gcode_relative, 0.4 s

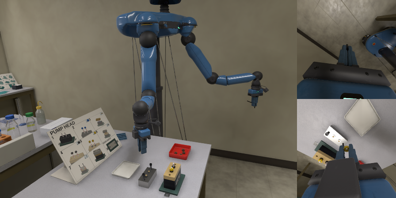R 343 -539 147, -1 -1 -100, -97 24 1, 17. L 520 480 177, 0 0 -100, -55 -84 0, 5. Base. Camera 1031 -1117 659, -71 66 -26, 69 73 -4

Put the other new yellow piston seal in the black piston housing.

T1 G91 G1 X95.3 Y44.1 Z-1.9 A0.3 B-0.4 C26.5 S12.1
T2 G91 G1 X0.0 Y0.0 Z0.0 A0.0 B0.0 C0.0 S0.0
